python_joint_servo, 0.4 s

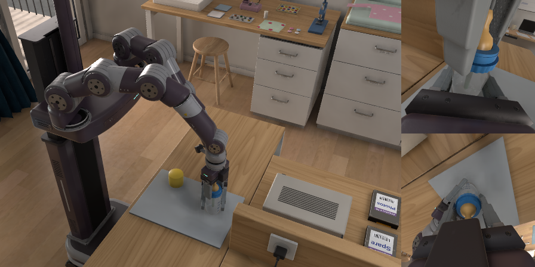R joints -11 61 13 67 1 39 27, 552 -90 118, 0 1 -100, -28 -96 -1, 57. L joints -12 87 44 16 -71 -60 -148, 558 -106 50, 33 -91 -26, -94 -34 0, 60. Torso joints 817. Base. Camera 889 -1004 1173, -31 71 -64, 91 41 2
right.servo_j([-0.195, 1.059, 0.218, 1.177, 0.013, 0.684, 0.473])
right.gripper.move(0.057)
left.servo_j([-0.216, 1.521, 0.763, 0.279, -1.232, -1.050, -2.579])
left.gripper.move(0.060)
torso.move(0.817)
base.move(0.000, 0.000, 0.000)

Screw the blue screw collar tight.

right.servo_j([-0.196, 1.064, 0.226, 1.170, 0.009, 0.677, 1.197])
right.gripper.move(0.047)
left.servo_j([-0.216, 1.521, 0.764, 0.279, -1.230, -1.048, -2.581])
left.gripper.move(0.050)
